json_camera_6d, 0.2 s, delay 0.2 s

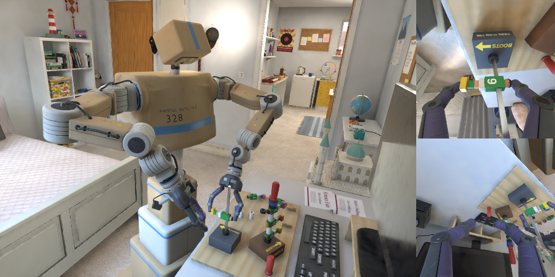R -16 243 777, 51 78 35, -13 -33 93, 36, tips 0 -26 146, 0 26 147. L 54 283 1015, -30 94 -18, 87 19 -46, 89, tips 0 55 146, 0 -50 147. Base. Camera 1464, 5 -94 -33
{"right": {"position": [-0.016, 0.243, 0.777], "rotation": [-0.849, 0.523, 0.072, -0.126, -0.332, 0.935], "gripper": 0.036, "thumb": [0.000, -0.026, 0.146], "index": [0.000, 0.026, 0.147]}, "left": {"position": [0.054, 0.283, 1.015], "rotation": [0.394, 0.296, 0.870, 0.868, 0.192, -0.458], "gripper": 0.089, "thumb": [0.000, 0.055, 0.146], "index": [0.000, -0.050, 0.147]}, "base": [0.000, 0.000, 0.000]}

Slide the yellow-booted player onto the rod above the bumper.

{"right": {"position": [-0.016, 0.243, 0.777], "rotation": [-0.849, 0.524, 0.073, -0.126, -0.333, 0.935], "gripper": 0.036, "thumb": [0.000, -0.026, 0.146], "index": [0.000, 0.027, 0.147]}, "left": {"position": [0.052, 0.332, 1.031], "rotation": [0.392, 0.300, 0.870, 0.869, 0.188, -0.457], "gripper": 0.074, "thumb": [0.000, 0.035, 0.145], "index": [0.000, -0.022, 0.144]}, "base": [0.000, 0.000, 0.000]}
